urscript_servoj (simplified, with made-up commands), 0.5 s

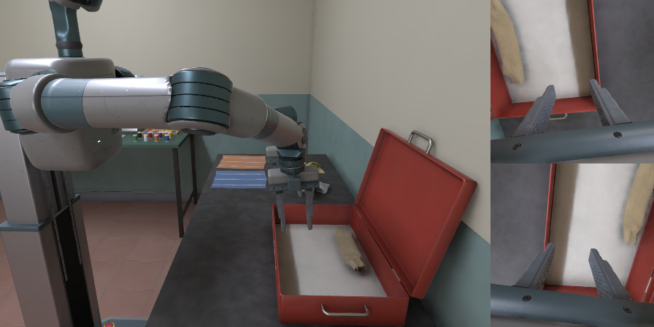R joints 96 24 -114 88 -89 64 -26, 682 -113 169, 10 3 -99, 99 0 10, 60. L joints 67 24 -67 89 -116 97 -33, 680 111 168, 10 -3 -99, -99 0 -10, 60. Torso joints 786. Base. Camera 582 -949 625, -5 95 -31, 100 5 -1
right: servoj([1.6719, 0.4144, -1.9892, 1.5428, -1.5516, 1.1207, -0.4494])
right: rq_move(135)
left: servoj([1.1620, 0.4177, -1.1679, 1.5475, -2.0318, 1.6880, -0.5726])
left: rq_move(135)
set_torso([0.786])
set_base([0.000, 0.000, 0.0000])

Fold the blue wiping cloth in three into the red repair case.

right: servoj([1.7112, 0.4789, -2.0104, 1.8684, -1.5939, 1.1523, -0.2001])
left: servoj([1.1370, 0.5015, -1.2188, 1.8668, -1.9253, 1.7682, -0.3188])
set_base([0.000, 0.000, 0.0001])
